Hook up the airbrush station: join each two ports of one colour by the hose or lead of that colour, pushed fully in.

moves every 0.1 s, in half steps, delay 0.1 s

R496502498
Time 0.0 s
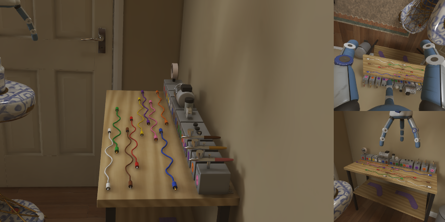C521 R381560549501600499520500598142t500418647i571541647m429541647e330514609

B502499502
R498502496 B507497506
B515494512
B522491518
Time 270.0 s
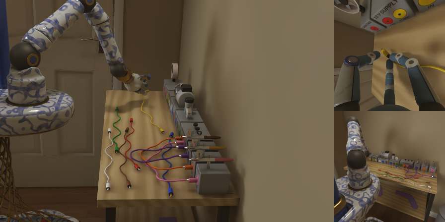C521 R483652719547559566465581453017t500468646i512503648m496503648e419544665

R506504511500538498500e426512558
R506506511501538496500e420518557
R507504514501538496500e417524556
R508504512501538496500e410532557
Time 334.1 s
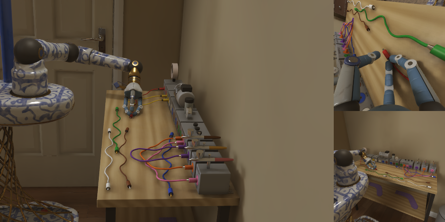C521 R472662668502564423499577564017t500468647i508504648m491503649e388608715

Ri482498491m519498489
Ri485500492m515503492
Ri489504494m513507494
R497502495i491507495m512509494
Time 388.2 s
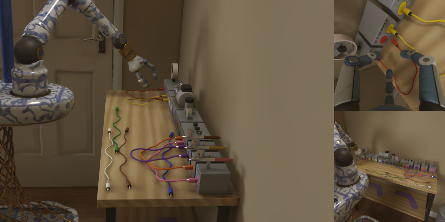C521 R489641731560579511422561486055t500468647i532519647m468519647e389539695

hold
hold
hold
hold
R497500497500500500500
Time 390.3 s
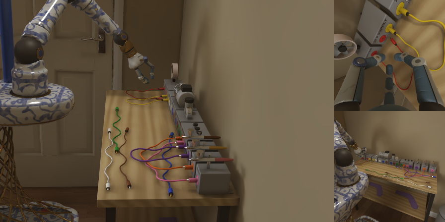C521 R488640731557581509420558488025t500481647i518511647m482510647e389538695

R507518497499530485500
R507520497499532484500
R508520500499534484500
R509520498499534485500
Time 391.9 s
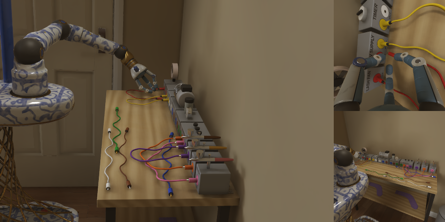C521 R495653731569564467442577527025t500481647i518511647m482510647e378583718

R531532480500496500500
R524534483502496500500
R513530488
R506522493
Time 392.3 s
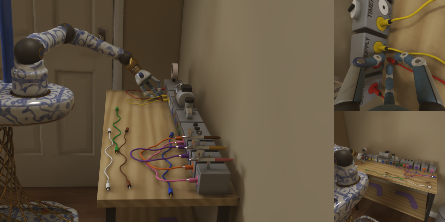C521 R500659728570565468441576526025t500481647i518511647m482510647e382586717

R501510496500498498500
hold
Ri501502500m499503500
Ri501504501m498504500
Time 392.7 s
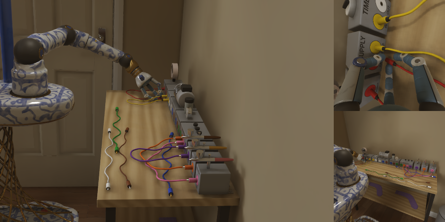C521 R501661728570564469441577526023t500481647i518509646m483509646e383588717

Ri491498501m508498501
R497500495i487496501m513496501
Ri489497500m512496500
Ri494501500m506501500
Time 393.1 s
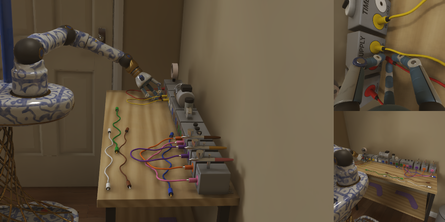C521 R501661728570564469441577526016t500481647i513506648m487506649e383588717

Ri495503499
hold
Rm505502499
hold
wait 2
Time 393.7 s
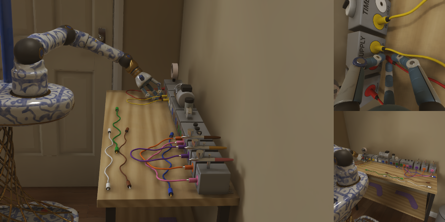C521 R501661728570564469441577526016t500481647i512507649m487506649e383588717

R492484498
R485468501
R485460503e504508499
R487464501i495499498
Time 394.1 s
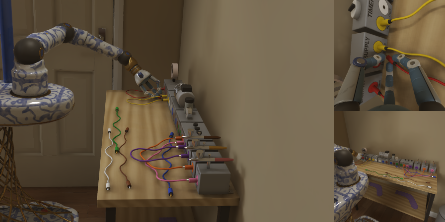C521 R499657728570564469441577526017t500481647i512509649m487508650e382586717

R492480498
hold
hold
hold
R493484496500496498500
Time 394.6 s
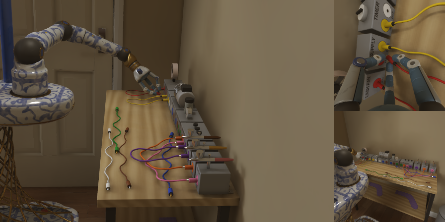C521 R498654729570564469441577526017t500481647i512509649m487508650e379584717

R486474497499490496500
R484480497500480498500
R487496495500472500500
R488504491502466502500
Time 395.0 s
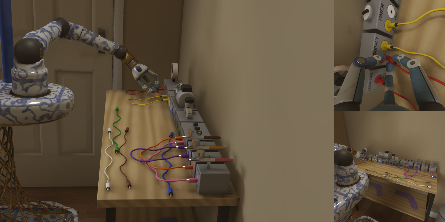C521 R496650729573563475441578521017t500481647i512509649m487508650e375579717

R487506493502466502500
R491506494502466502500
R497508495500468502500
R513506497502480502500
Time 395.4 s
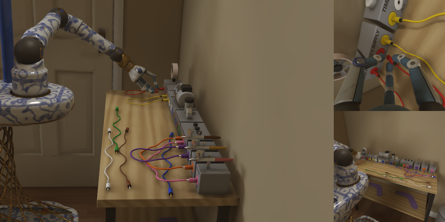C521 R494652729577564494436577505017t500481647i512509649m487508650e376567714

R527506500502490502500
R521504498
hold
hold
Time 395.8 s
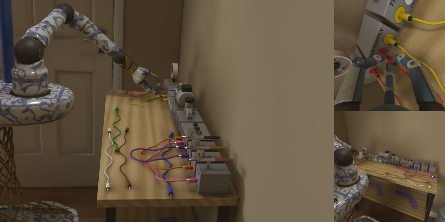C521 R499653729576565502435576499017t500481647i512509649m487508650e383563711

hold
hold
R511494498
R522492501
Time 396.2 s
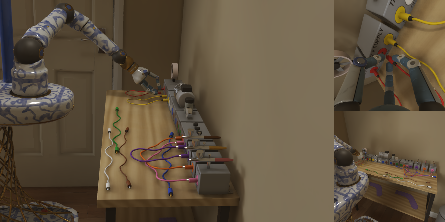C521 R499653730576565502435576499017t500481647i512509649m487508650e383562711

R520496500
R508502500
R504506501
R504508501
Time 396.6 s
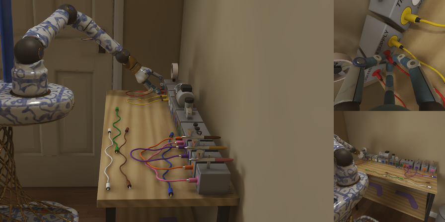C521 R502653730576565502435576499017t500481647i512509649m487508650e387563711

R504508501
R504506501
R504502499500500498500
R505498497
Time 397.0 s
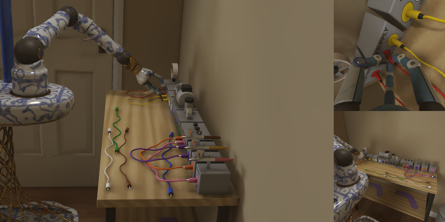C521 R504654732576565501435576499017t500481647i512509649m488509650e388566712

R505496497501504496500
R505496497501506496500
R500498498501504496500
hold
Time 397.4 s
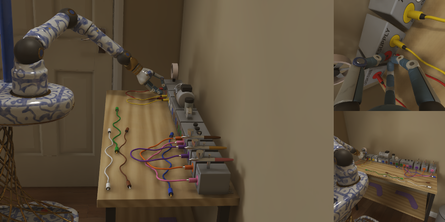C521 R505654732577563500437577501012t500481647i508508648m492508648e387568712

hold
hold
hold
Rt500487500i513503499m488504499
hold
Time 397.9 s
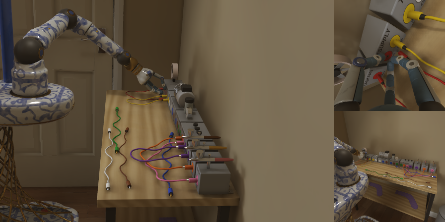C521 R505654732578563499437578501013t500481647i508508647m491508648e386569713

Rt500481500i513504499m488504499
R501498496t500476500i515508500m486507499
Rt500473500i514508500m486507499
Rt500473502
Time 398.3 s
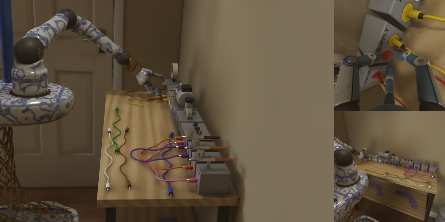C521 R504654732578563499437578501043t500469643i525514646m475514647e386569713

Rt500476505i505503500
Rt500479506
Rt500480506
hold
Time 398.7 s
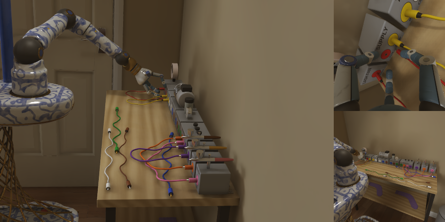C521 R503654732578563499437578501056t500466644i532518646m468518646e385569713

Rt500479504
hold
R509496496500500502500
R495480497500500508500
R478462495501500516500
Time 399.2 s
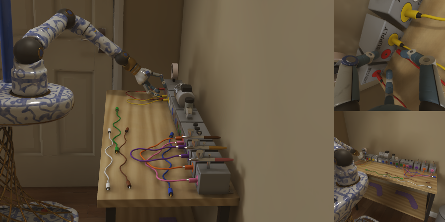C521 R503654732578563499437578501056t500466646i532518646m467519646e384569713

R466442495500500527500e525442471
R460434497501500533500e529436461
R464438498500500531500e530454464
R474452497499500522500
